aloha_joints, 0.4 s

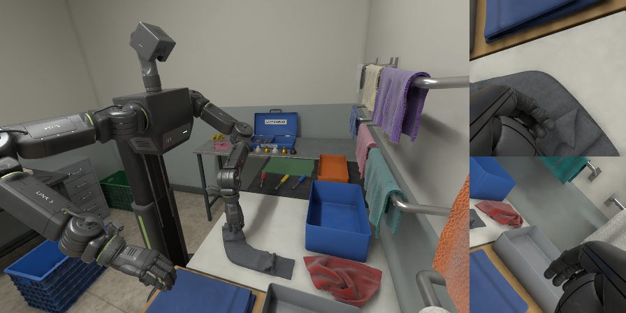R joints 73 109 -112 114 -25 6 99, 358 -464 1002, 25 7 -97, 93 25 26, 60, tips 12 3 104, 17 76 105, 3 76 105, -11 77 102, -24 77 91. L joints 60 2 -99 82 56 -69 29, 374 -97 877, -25 41 -88, -47 74 47, 35, tips 13 -16 104, 17 -63 106, 3 -64 105, -11 -63 102, -23 -65 92. Torso joints 857. Base. Camera 701 -718 1447, -38 84 -38, 92 38 -9
[1.048, 0.029, -1.734, 1.423, 0.981, -1.212, 0.514, 0.44, 0.013, -0.016, 0.104, 0.017, -0.063, 0.106, 0.003, -0.064, 0.105, -0.011, -0.063, 0.102, -0.023, -0.065, 0.092, 1.275, 1.908, -1.954, 1.985, -0.433, 0.110, 1.720, 0.74, 0.012, 0.003, 0.104, 0.017, 0.076, 0.105, 0.003, 0.076, 0.105, -0.011, 0.077, 0.102, -0.024, 0.077, 0.091, 0.857, 0.000, 0.000, 0.000]

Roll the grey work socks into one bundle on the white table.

[0.994, 0.286, -1.747, 1.790, 0.658, -1.043, 0.707, 0.43, 0.012, -0.016, 0.104, 0.017, -0.063, 0.106, 0.003, -0.064, 0.105, -0.011, -0.064, 0.102, -0.024, -0.065, 0.092, 1.274, 1.908, -1.954, 1.984, -0.433, 0.111, 1.721, 0.74, 0.012, 0.003, 0.104, 0.017, 0.075, 0.105, 0.003, 0.076, 0.105, -0.011, 0.076, 0.102, -0.023, 0.077, 0.091, 0.857, 0.000, 0.000, 0.000]
